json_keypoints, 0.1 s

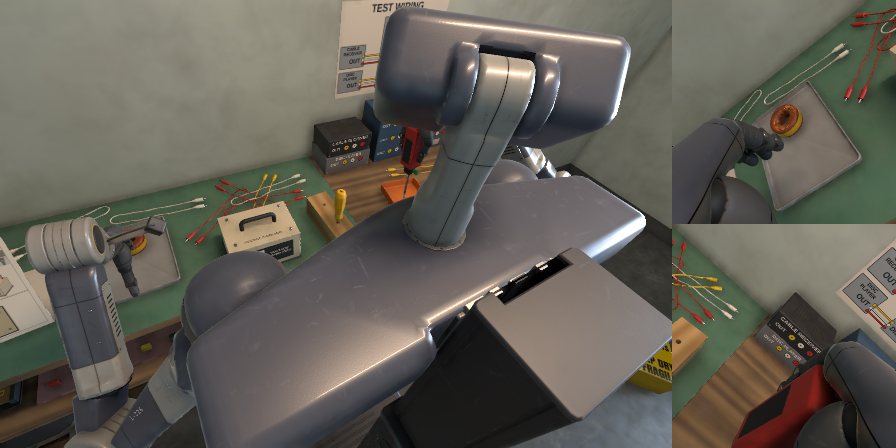R 389 -314 316, 1 1 -100, 100 9 1, 36, tips 16 13 124, 21 64 127, 4 64 127, -12 55 122, -28 56 109. L 393 367 218, 0 0 -100, -100 0 0, 96, tips 15 12 123, 21 -106 124, 4 -106 125, -12 -107 122, -28 -105 102. Base. Camera -118 230 789, 57 -38 -73, -48 -87 8
{"right": {"points": [387.9, -314.9, 435.6, 361.6, -316.4, 315.3, 417.1, -311.2, 316.0], "thumb": [15.7, 13.0, 124.2], "index": [20.7, 64.0, 126.7], "middle": [4.1, 63.7, 126.7], "ring": [-12.4, 55.0, 121.5], "little": [-27.7, 56.4, 109.3]}, "left": {"points": [393.2, 367.7, 338.5, 335.3, 367.2, 218.4, 451.3, 367.6, 218.6], "thumb": [15.0, 12.1, 123.0], "index": [21.0, -105.7, 124.2], "middle": [4.0, -106.3, 125.3], "ring": [-12.5, -106.9, 121.5], "little": [-28.3, -104.7, 101.9]}, "base": [0.0, 0.0, 0.000]}

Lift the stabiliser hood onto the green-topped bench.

{"right": {"points": [393.0, -355.8, 440.1, 372.6, -357.0, 320.1, 413.5, -355.8, 320.1], "thumb": [18.1, 48.8, 115.2], "index": [19.8, 40.8, 118.1], "middle": [4.8, 50.8, 121.3], "ring": [-12.3, 54.4, 121.7]}, "left": {"points": [392.7, 368.0, 338.4, 334.9, 367.4, 218.3, 450.9, 367.8, 218.5], "thumb": [15.1, 12.0, 123.1], "index": [21.1, -105.7, 124.2], "middle": [4.0, -106.2, 125.3], "little": [-28.4, -104.7, 101.9]}, "base": [-0.1, 0.2, 0.000]}
